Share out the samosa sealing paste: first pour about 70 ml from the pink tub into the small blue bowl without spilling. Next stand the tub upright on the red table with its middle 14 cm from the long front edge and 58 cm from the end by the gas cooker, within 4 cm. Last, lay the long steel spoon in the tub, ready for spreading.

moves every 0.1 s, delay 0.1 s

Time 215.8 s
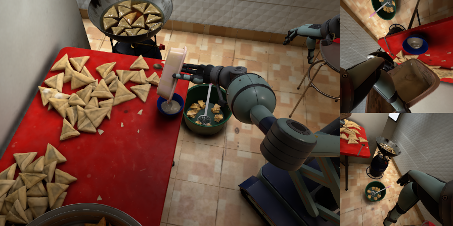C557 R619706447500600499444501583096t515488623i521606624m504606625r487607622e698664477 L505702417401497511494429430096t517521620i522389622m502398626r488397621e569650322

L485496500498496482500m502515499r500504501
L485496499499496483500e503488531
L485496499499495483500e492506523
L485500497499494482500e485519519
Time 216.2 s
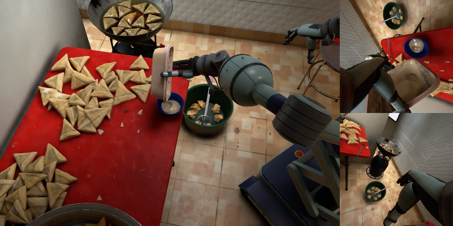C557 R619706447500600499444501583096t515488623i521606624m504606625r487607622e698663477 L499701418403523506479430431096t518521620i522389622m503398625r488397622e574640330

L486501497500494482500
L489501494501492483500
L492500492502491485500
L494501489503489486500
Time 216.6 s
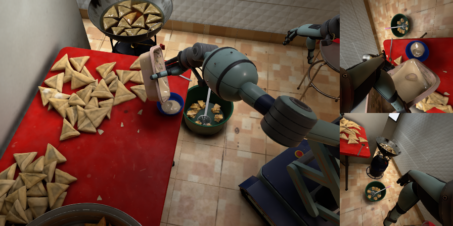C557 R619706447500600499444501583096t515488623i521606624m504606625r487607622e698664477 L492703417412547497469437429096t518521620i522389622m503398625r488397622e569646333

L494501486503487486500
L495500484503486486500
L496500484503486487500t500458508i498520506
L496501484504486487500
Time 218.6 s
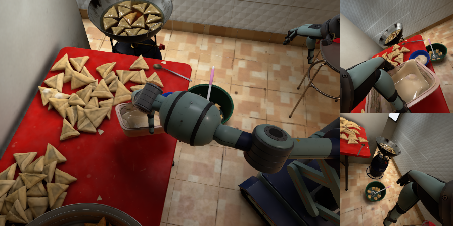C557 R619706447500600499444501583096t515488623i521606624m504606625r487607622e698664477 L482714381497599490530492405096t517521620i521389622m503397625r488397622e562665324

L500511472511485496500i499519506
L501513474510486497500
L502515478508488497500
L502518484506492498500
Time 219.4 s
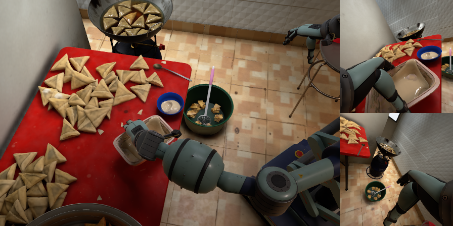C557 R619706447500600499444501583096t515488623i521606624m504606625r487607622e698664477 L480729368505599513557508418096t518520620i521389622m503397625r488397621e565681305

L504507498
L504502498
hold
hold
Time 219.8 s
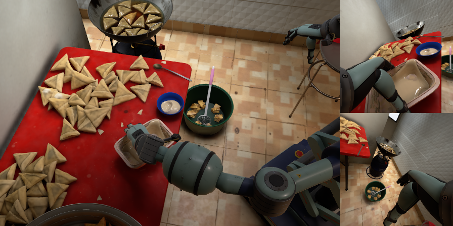C557 R619706447500600499444501583096t515488623i521606624m504606625r487607622e698664477 L480734368505599513557507418096t518520620i521389622m503397625r488397621e565682305

hold
Lt499456508i499518506
L505497497
L505497498
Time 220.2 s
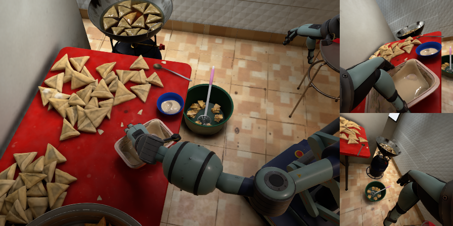C557 R619706447500600499444501583096t515488623i521606624m504606625r487607622e698664477 L480734368505599513557507418096t518520620i521389622m503397625r488397621e565682305

L505498498
hold
hold
hold
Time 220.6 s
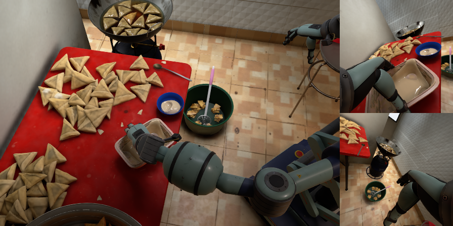C557 R619706447500600499444501583096t515488623i521606624m504606625r487607622e698664477 L481734368505599513557507418096t518520620i521388622m503396625r488396621e565682305

L504498497502500499500t498457507m502517500r500506502
L503500496504500497500
L502503495505500495500
L502503497
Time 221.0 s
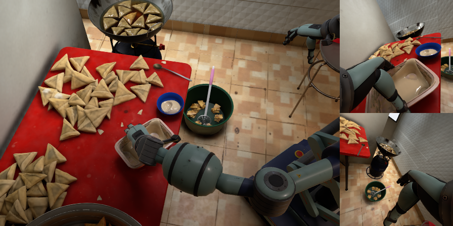C557 R619706447500600499444501583096t515488623i521606624m504606625r487607622e698664477 L481735368507599515558508419096t517519621i521388622m503396625r487396622e565682306

L503503498
L504503498
L504503498
L504503498
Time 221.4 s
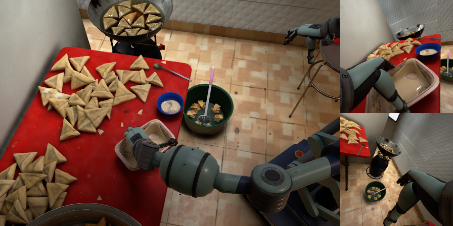C557 R619706447500600499444501583096t515488623i521606624m504606625r487607622e698664477 L480737367510598518558509419096t517519621i521388622m503396625r487396622e564682308

L504503498
L504503498
L504503498
L504497498
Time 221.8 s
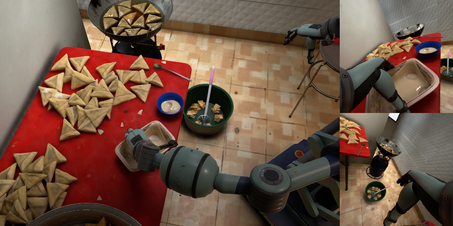C557 R619706447500600499444501583096t515488623i521606624m504606625r487607622e698664477 L480739367510598518558509419096t517519621i521388622m503396625r487396622e564683308

hold
hold
hold
hold
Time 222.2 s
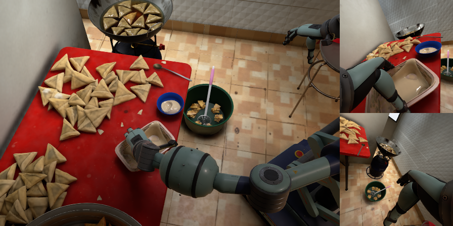C557 R619706447500600499444501583096t515488623i521606624m504606625r487607622e698664477 L480739367510598518558509419096t517518621i521388622m503396625r487396622e564682308

R501499499
L504498498t498465506i499515505m502515500r500505501
Lt499486504i500506502m501506500r500502501
Lt500501500i500499500m500499500r500499500
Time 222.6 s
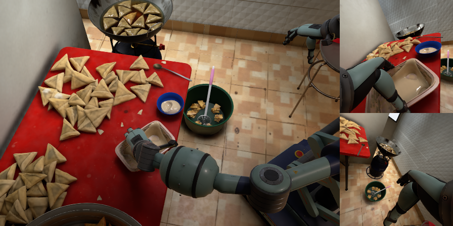C557 R619706447500600499444501583096t515488623i521606624m504606625r487607622e698664477 L480739367510598518558509419096t517518621i521388622m503396625r487396622e564682308

hold
L504497498501500500500t500500499i500499500
Lt500498500m500500501r500500501
Lt499500499i500499499m500499500r500498500
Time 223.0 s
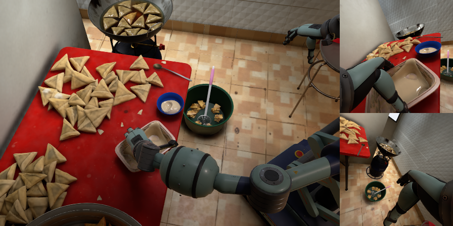C557 R619706447500600499444501583096t515488623i521606624m504606625r487607622e698664477 L480739367510598518558509419096t518523619i521385620m502393625r487394621e564683308

Lt498503497i500495496m500494497r500494497
Lt502506495i500493494m501488492r501492495
L503498498t498508494i500491492m501488492r500491494
Lt497508494i500492492m501489492r500492494
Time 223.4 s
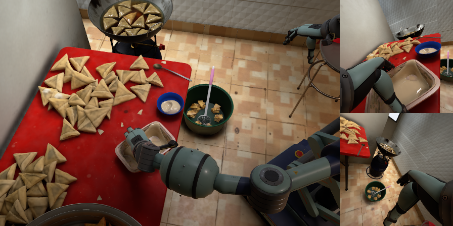C557 R619706447500600499444501583096t515488623i521606624m504606625r487607622e698664477 L480739367510598519558510419096t517525616i521383619m503387622r488388619e564683308

Lt497507493i500492492m501490492r500491493
Lt499504496i500495496r500492494
Lt500501499r500492494
Lt500499501
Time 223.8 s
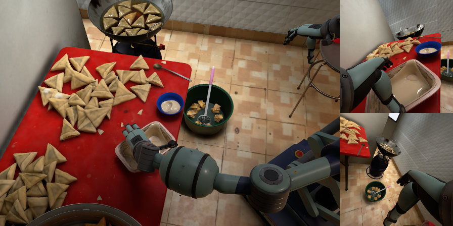C557 R619706447500600499444501583096t515488623i521606624m504606625r487607622e698664477 L480739367510598519558510419096t515535608i521374610m504374611r488377611e564683308

L504498498
hold
hold
L505498498498500500500t500502498i500498498m500498499r500498498
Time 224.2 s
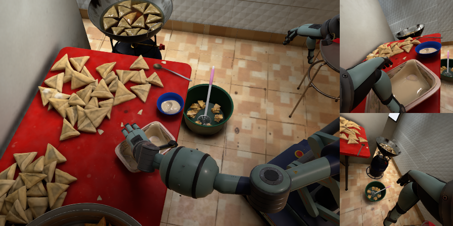C557 R619706447500600499444501583096t515488623i521606624m504606625r487607622e698664477 L480739367510598518558509419096t515534609i521373610m504372610r487372607e564683308

L507499498497499501500
L509500499495499502500
L511502499493499502500
L512501500491499502500
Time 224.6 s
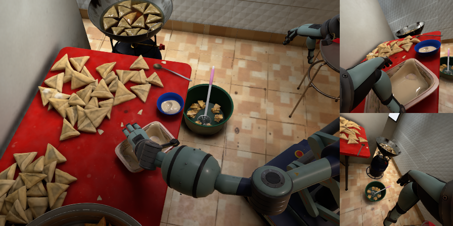C557 R619706447500600499444501583096t515488623i521606624m504606625r487607622e698664477 L481740367509599514558506419096t515535607i521371608m504371610r487370605e564683306

L511501499491498502500
L510500498494498502500
L508500498496499501500
hold
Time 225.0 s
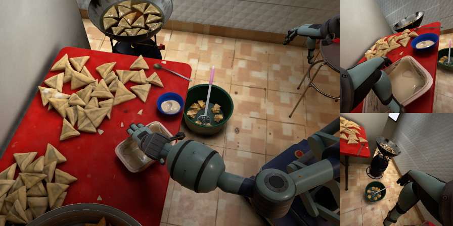C557 R619706447500600499444501583096t515488623i521606624m504606625r487607622e698664477 L484742368506600503560499420096t515536607i521371608m504371609r487370605e565682304

hold
hold
hold
Lt500498502i500501501m500502502r500502502
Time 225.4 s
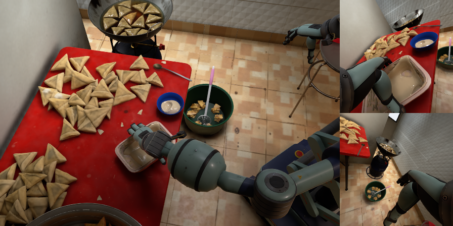C557 R619706447500600499444501583096t515488623i521606624m504606625r487607622e698664477 L485742368506600501560497420096t515536607i521371608m504371609r487370605e565682304

Lt500494505i500505504m500506504r500505505
Lt500491507i500508507m500509507r500508507
Lt500489508i500510508m500511508r500510508
Lt500491506i500511508m500511508r500511508
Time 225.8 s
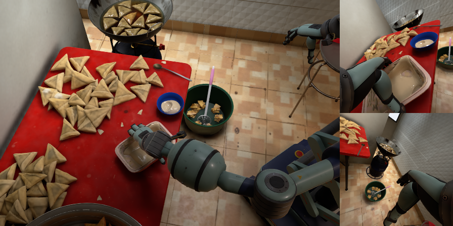C557 R619706447500600499444501583096t515488623i521606624m504606625r487607622e698664477 L485742368506600501560497420096t515530612i521376612m504376614r487375610e565682304

Lt500497503i500499499m500511507r500511507
Lt501507495m500511506r500511506
Lt500509493m500511504r500501500
Lm500511502
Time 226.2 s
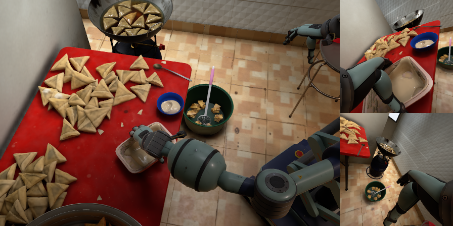C557 R619706447500600499444501583096t515488623i521606624m504606625r487607622e698664477 L485742368506600501560498420096t515526616i521379614m504390623r487387619e565682304

Lt500493504i499505503m500500499r500501500
Lt500484509i499510505m500500499r500502501
Lt500479510i499513506m500502500
L504498497t500487506m500507501r500502501
